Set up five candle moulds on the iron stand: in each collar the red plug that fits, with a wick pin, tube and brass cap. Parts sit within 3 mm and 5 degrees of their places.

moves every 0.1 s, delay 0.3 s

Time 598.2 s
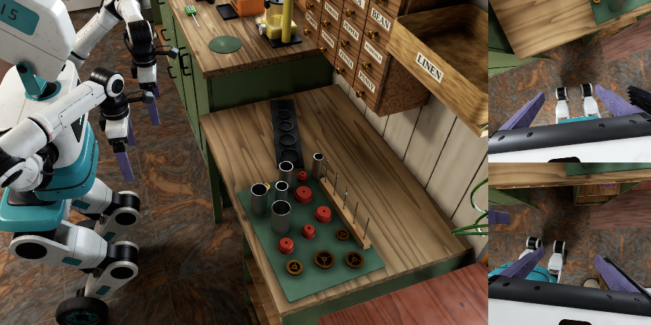C547 R418717457500600500512500401128e375651395 L428718515500600500512500401128e400663584

hold
R500498500 L500498500
R500492500e500492500 L500492500e500492500
R500485500e500484500 L500485500e500484500
R500479500e500479500 L500479500e500479500
R500475500e499478501 L500475500e499478499
R500475500e499479501 L500475500e499478499
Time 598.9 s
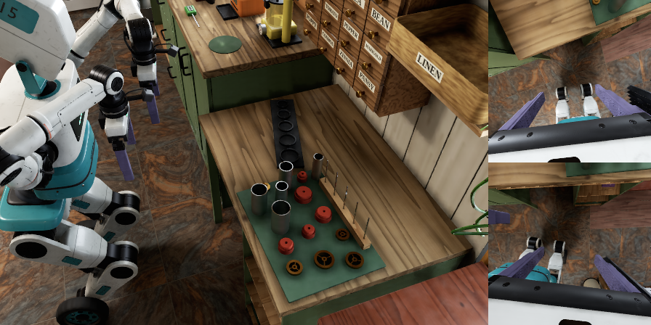C547 R418714457500600500512500401128e375650395 L428715515500600500512500401128e399661584

R500478500e500480500 L500478500e500480500
R500480500e500480500 L500480500e500480500
R500481500e500480500 L500481500e500480500
R500480500e500480500 L500480500e500480500
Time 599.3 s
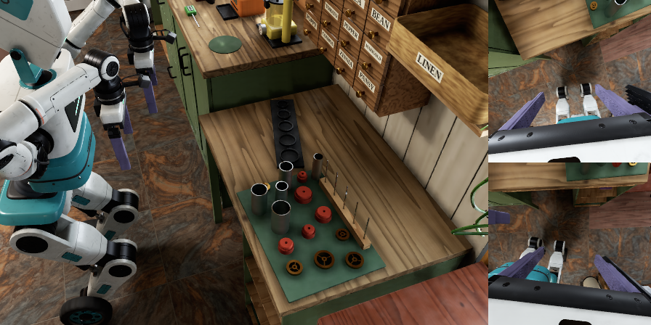C547 R418703457500600500512500401128e375640395 L428705515500600500512500401128e399652584

R500480500e500480500 L500480500e500480500
R500481500e501480500 L500481500e500481500
R500481500e501480500 L500481500e500481500
R500483500e501481499 L500483500e501481501
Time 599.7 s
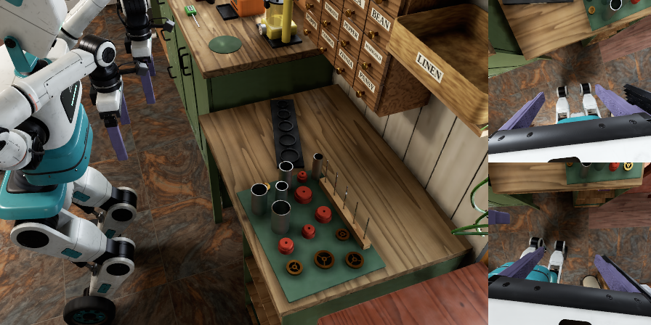C547 R418695457500600500512500401128e375632395 L428696515500600500512500401128e399643584

R500489500e501483499 L500489500e501484501
hold
hold
L500500500
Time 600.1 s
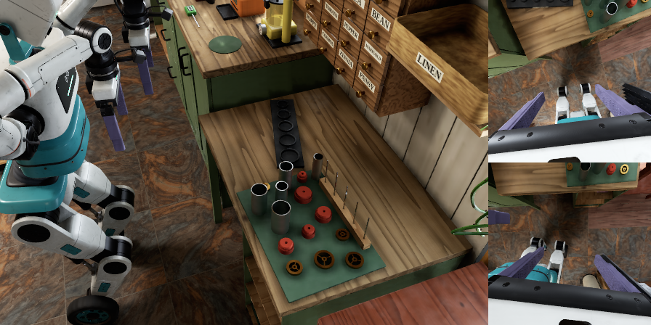C547 R418687457500600500512500401128e375623395 L427688515500600500512500401128e399635584

hold
hold
B500500499
B500500493
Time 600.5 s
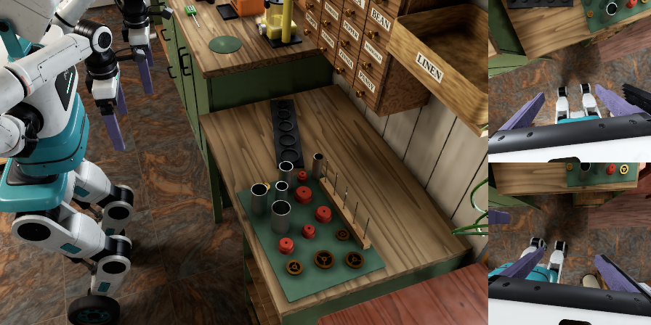C547 R418687457500600500512500401128e375621395 L428688515500600500512500401128e400633584

B500500483
B500500471
L500500499 B500500460
R499500499 B500500451
B500500443
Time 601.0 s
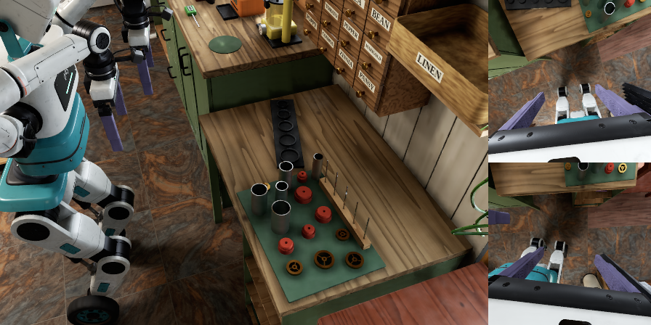C547 R417687456500600500509500400128e373621394 L428688513500600500510500400128e401633583

B500500436
L500500499 B500500430
B500500426
B500500423
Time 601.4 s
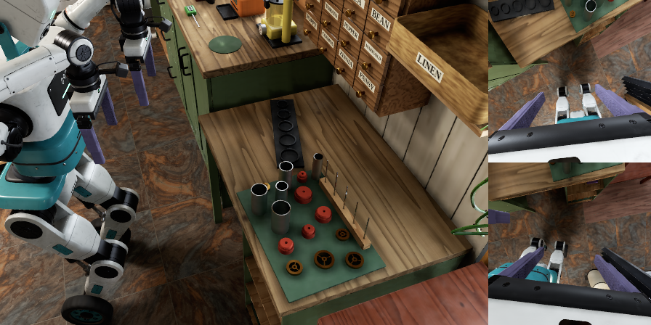C547 R409687444500600500495500400128e357621390 L429688500500600500495500400128e412633572

B500500421
B500500422
B500500424
B500500427
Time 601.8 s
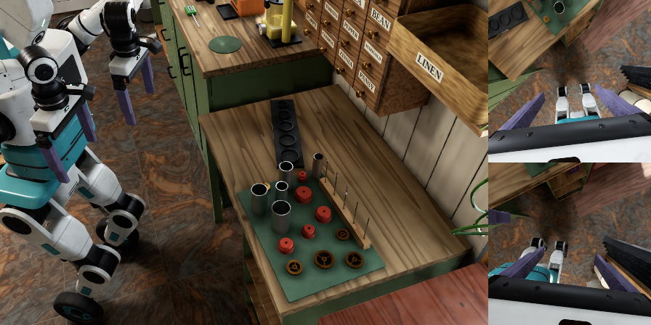C547 R395687429500600500473500404128e332621388 L426688479500600500473500404128e426633553

B500500432
B500500439
B500500447
B500500455
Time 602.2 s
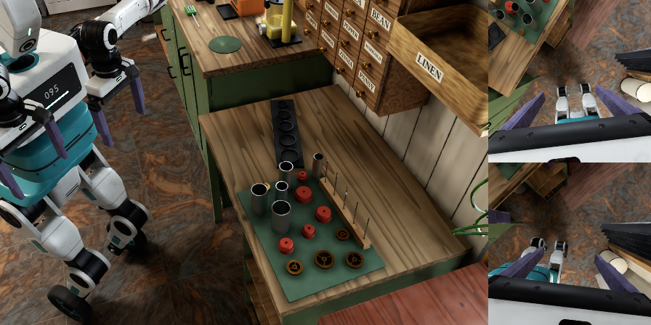C547 R376687418500600500452500413128e305621392 L418688459500600500452500412128e436633531

B500500465
B500500476
R501500500 L501499501 B500500487
B502500495
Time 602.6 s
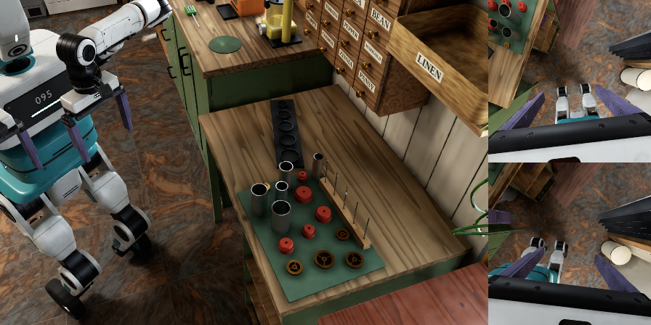C547 R362687412500600500438500422128e288621398 L410688445500600500438500422128e439633514

L501500501 B509500499
R501500500 B520500498
B532500496
B543500495
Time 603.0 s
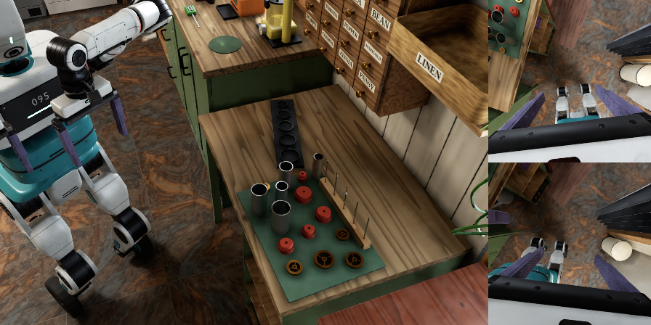C547 R358687411500600500434500425128e283621401 L407688442500600500434500425128e440633508

B551500494
B557499493
B562499492
B565499491
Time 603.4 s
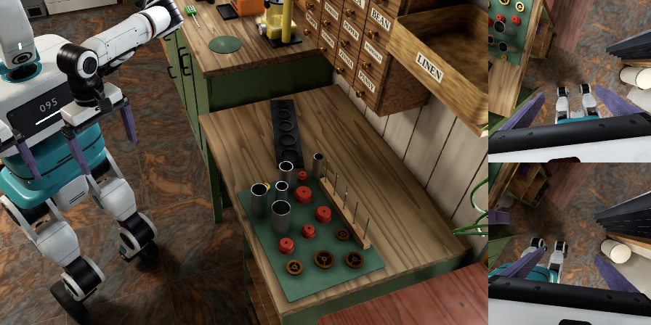C547 R366686402501600500433500426128e292621393 L416688433500600500433500426128e450633499

B566500491
B565500492
B561500493
B556499493
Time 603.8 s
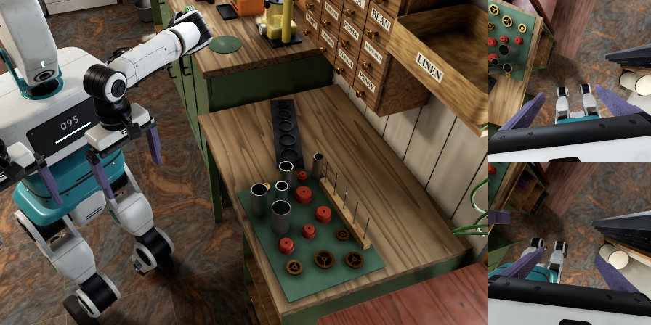C547 R384687383500600500431500427128e309621376 L435688413500600500432500427128e469633479

B549499494
B540500495
B530500496
B519500498
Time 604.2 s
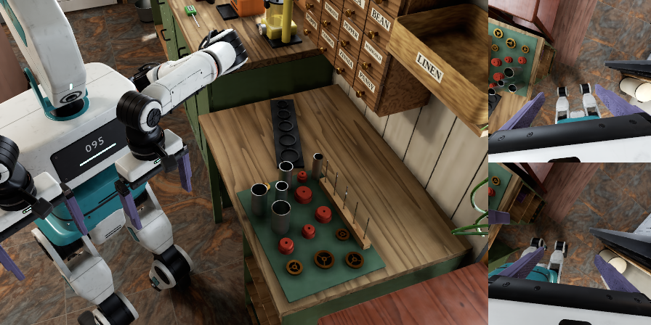C547 R401687364500600500430500429128e326621359 L453688393500600500430500429128e489633457

B508500499
hold
hold
hold
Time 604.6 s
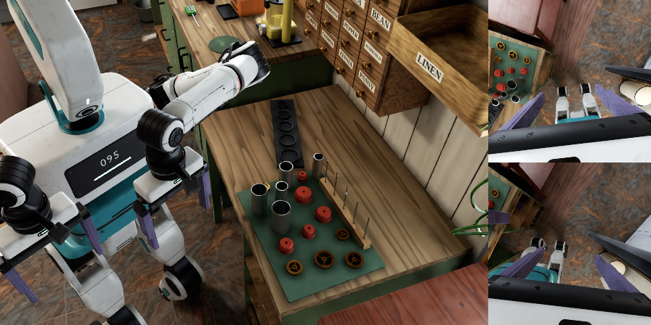C547 R410687354500600500429500430128e335621349 L462688382500600500429500430128e499633446

hold
hold
L501500500
L505500501499499501500
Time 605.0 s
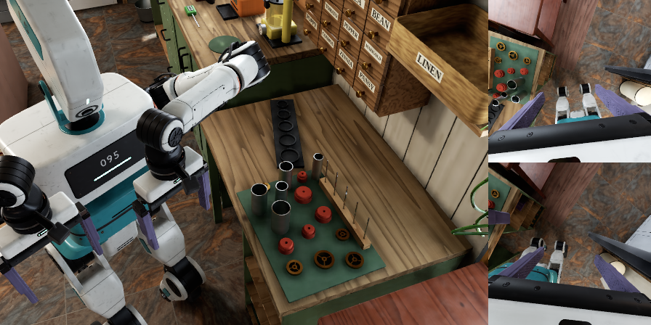C547 R410686354500600500429500430128e335621349 L462688382500600500429500430128e499633446

L511500501499498501500
L517500502498497501500
L523500504498496502500
L529501506497495503500e518513518
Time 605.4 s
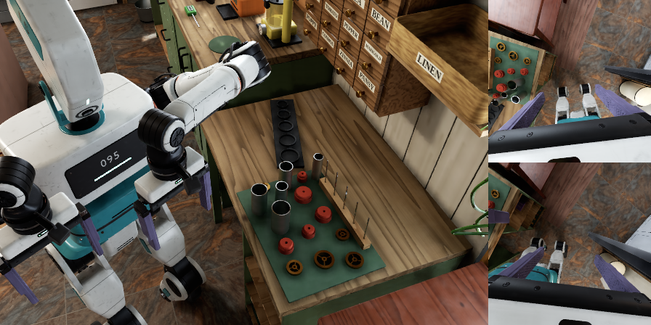C547 R410687354500600500429500430128e335621349 L463688382499600500429499429128e500633447

L535502507497493503500e520516521
L539504510497492502500e519516525
L543506514496491502500e519518530
L547509519496490503500e520522535
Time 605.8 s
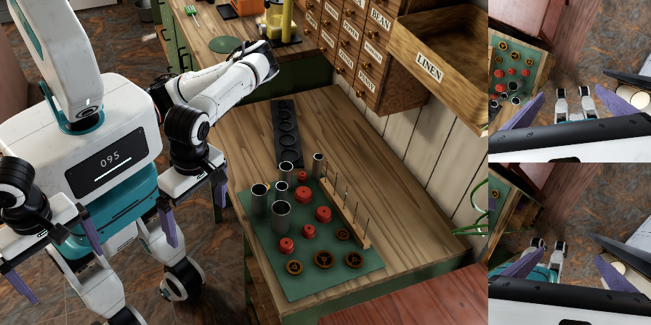C547 R410687354500600500429500430128e335621349 L473688383496600496434495425128e506637453

L551512523497489503500e518523538
L553516528497488502500e515525541
L553519534498487501500e512528544
L552522540498487501500
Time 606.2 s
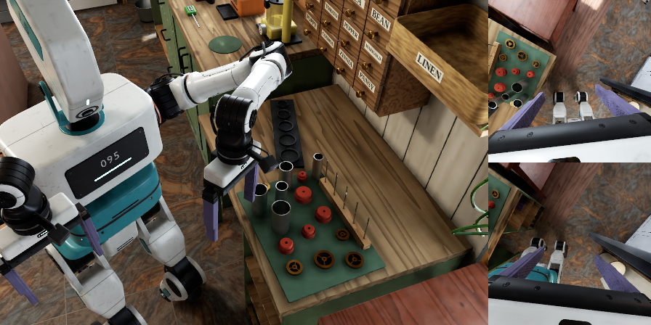C547 R410687354500600500429500430128e335621349 L491691389493599490445487418128e515645466

L550525546499486501500
L547527551500485501500
L543528556501485501500
L539529560502485500500
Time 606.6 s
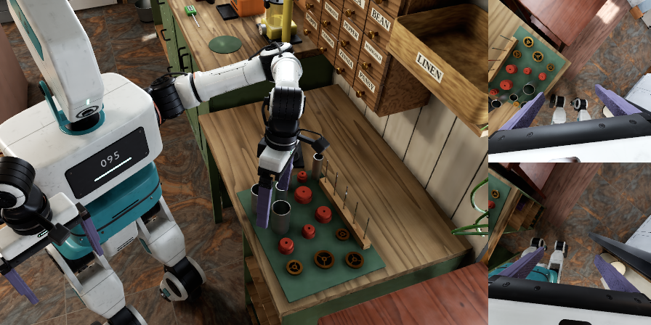C547 R410687354500600500429500430128e335621349 L515699403492598484462482409128e520657485

L533530563503484500500
L527529565504485500500
L521527566505486500500
L515525565505486500500
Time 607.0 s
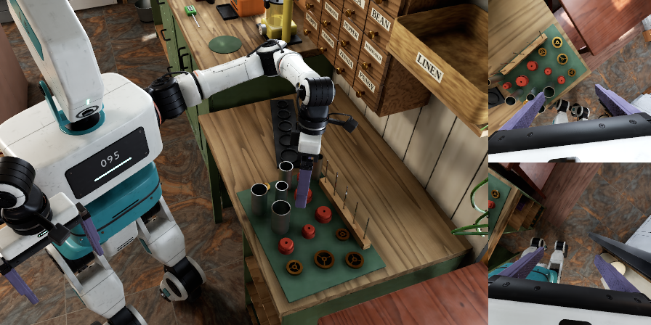C547 R410687354500600500429500430128e335621349 L534711427494598483484482403128e518668507

L509523563505487499500
L505520560506488499500
L502517555506490500500
L499514550505491500500
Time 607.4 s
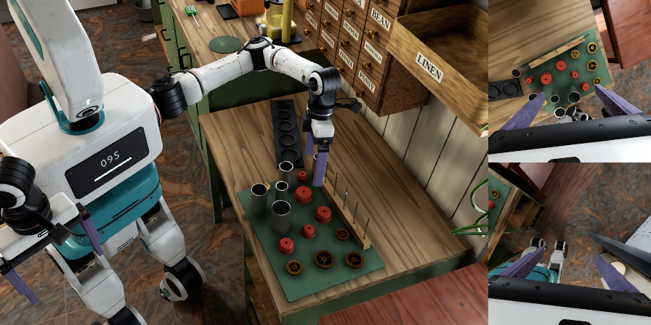C547 R410687354500600500429500430128e335621349 L545724455497599487506487401128e508676526

L498511544505492500500e479502519
L496509536504493500500e483499514
L496507528504495500500
L497504520503496500500
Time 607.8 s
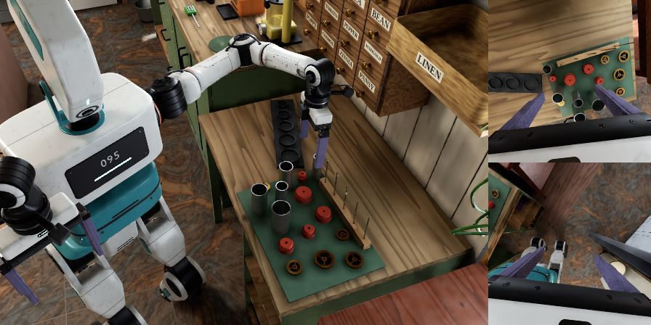C547 R410687354500600500429500430128e335621349 L546731480500600494521494402128e497680538

L498502511
L499501505
hold
hold
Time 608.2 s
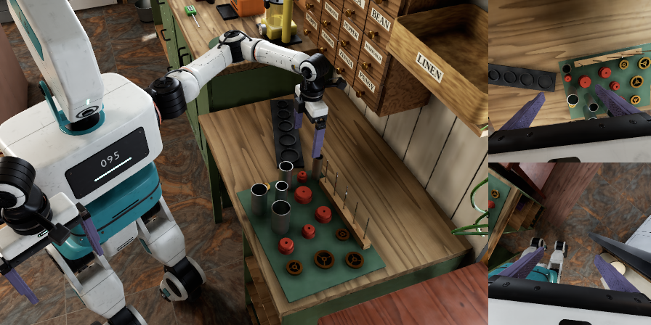C547 R410687354500600500429500430128e335621349 L545734492500600499530499405128e490680543

R493500494500502500500 L501509499501500500460
R485500487500505500500 L502520498501499500460
R477500479500509500500 L501532498500499500460
R472500474500511500500 L501540499
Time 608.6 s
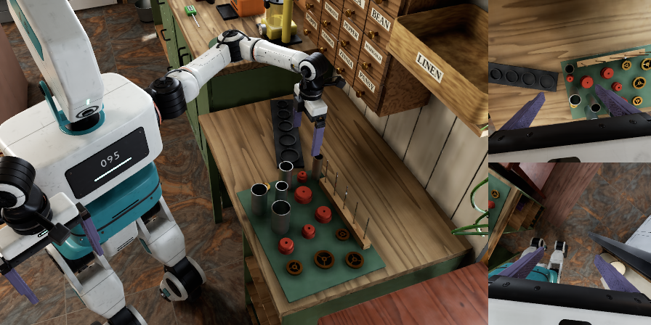C547 R410687354500600500429500430128e335621349 L544735494500600500530500405128e490680544

R472500474500510500500 L501546500500500499460
R475500477500509501500 L500547500500500499460
R482500483499507501500 L500542500500500500461
R488500489499504501500 L500535500
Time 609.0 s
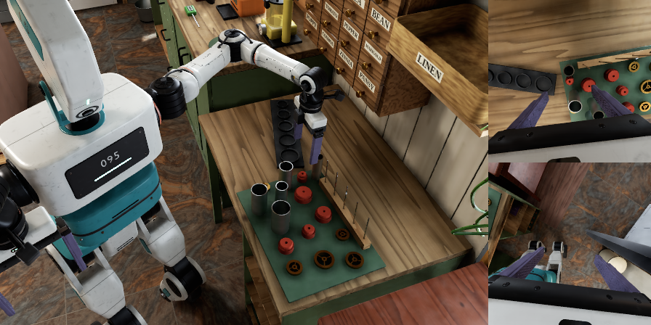C547 R401687346501600500421501439128e326627347 L545748493499600500531501405098e490679543

R494500494500502501500 L500525500
R498500498 L500515500e502503499
L500507500
hold
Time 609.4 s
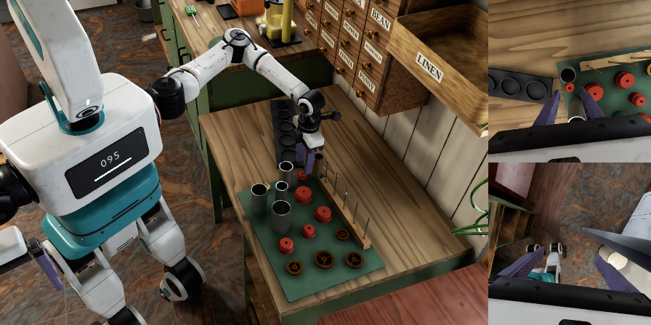C547 R393687338501600500415501447128e319634346 L545766493499600501531501405049e492679542

hold
L500500500
L500502500
L500509501
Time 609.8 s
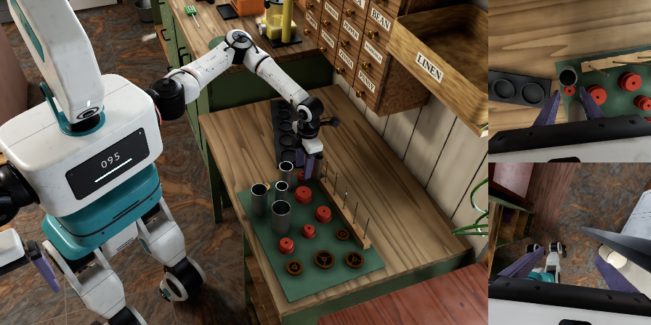C547 R392687338500600501415500448128e319635346 L545770493500600501531501405049e493679541

L500517501
L500518500
L500515500
L500508500
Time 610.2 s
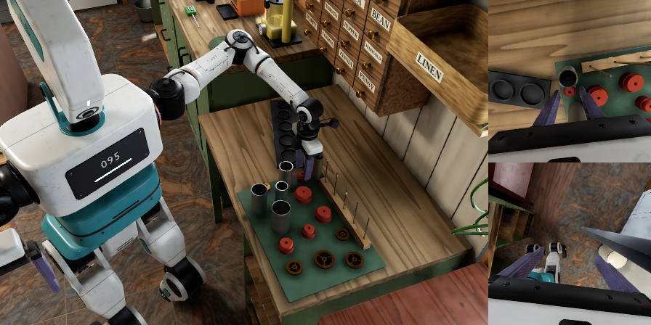C547 R392687338500600500415500448128e319634346 L545773493500600501531501405049e493679541

hold
L500500500
hold
hold
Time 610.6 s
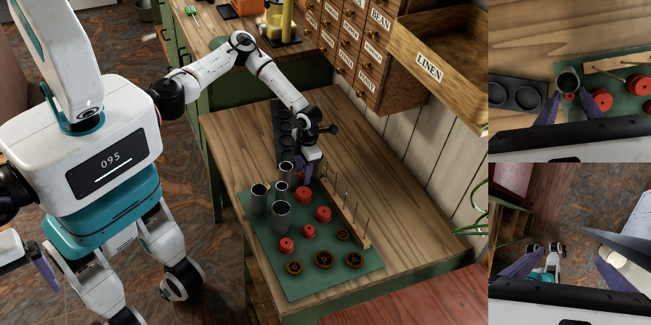C547 R392687338500600500415500447128e319634346 L545778493500600501531501405049e495680539

hold
hold
hold
hold
L499500500500500500478
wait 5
L500495500500500500491
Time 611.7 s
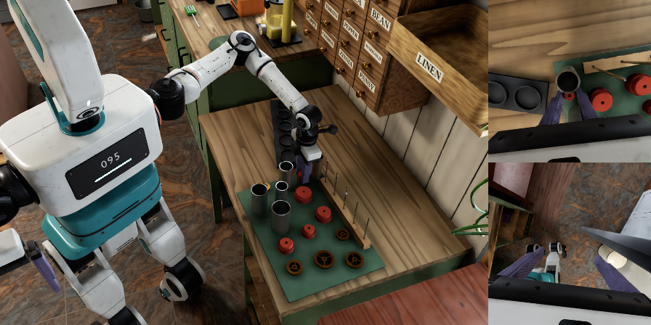C547 R392687338500600500415500448128e319634346 L545778493500600501531501405034e495679539

L500487500
L500478500
L500470500
L500469500
Re500500499 L500475500e494503504
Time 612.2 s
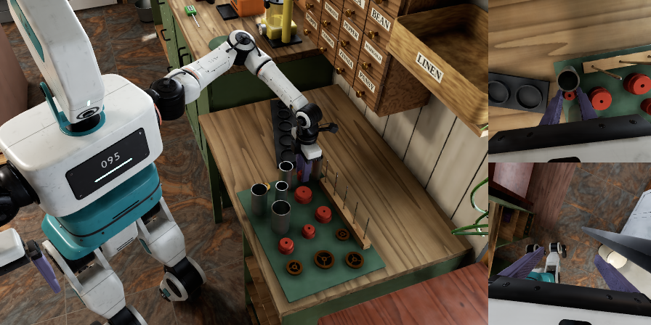C547 R392687338500600500415500447128e319634346 L545776493500600501531501405034e494679540

L500485500500500500500
L500494500
L500499500
hold
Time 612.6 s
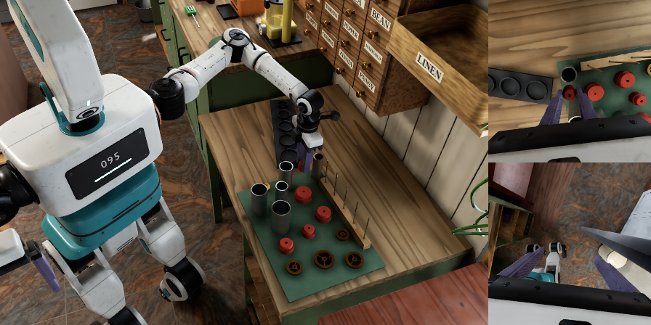C547 R392687338500600500415500448128e319634346 L545763493500600501531500405034e491679543

hold
L499501509500498500500
L498502519500496500500
L497502530500494500500
L496503538500491500500
